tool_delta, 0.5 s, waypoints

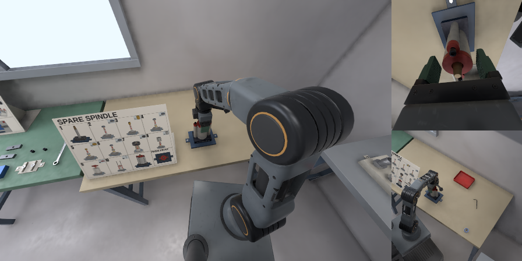R 34 496 402, 0 100 0, 19 0 -98, 75. Base. Head 5 54. Camera 633, 0 81 59, 100 0 0

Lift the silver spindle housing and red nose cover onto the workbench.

R500500518500500500470 B500500500
